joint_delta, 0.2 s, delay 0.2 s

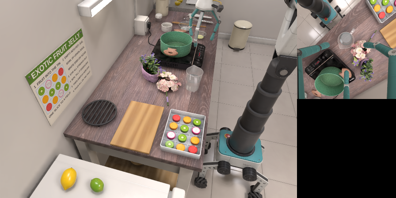R joints 99 22 -83 122 102 -95 82, 416 45 312, 0 -1 -100, 94 33 0, 104, tips 0 -59 200, 50 29 200, -50 29 199. Torso joints 500. Base. Camera 384 1014 808, 21 -69 -69, -96 -29 0

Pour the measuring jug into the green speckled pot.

R480501481509471513503501t500501500i500500500m500500500
